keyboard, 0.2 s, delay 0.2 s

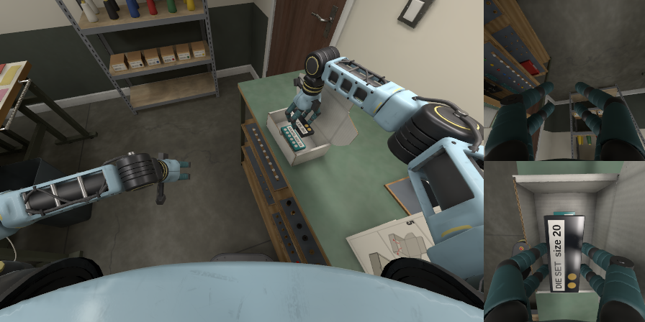R 217 491 483, 0 100 0, 94 0 35, 44, tips 19 -30 130, 19 30 131, -19 30 131, -19 -30 131. L -217 526 291, 2 86 50, -100 0 4, 30, tips 18 23 131, 19 -23 131, -19 -23 131, -19 23 131. Base. Head 0 58. Camera 1455, 0 85 53, 100 0 0

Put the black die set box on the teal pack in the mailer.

R> f31 x15 L> x1
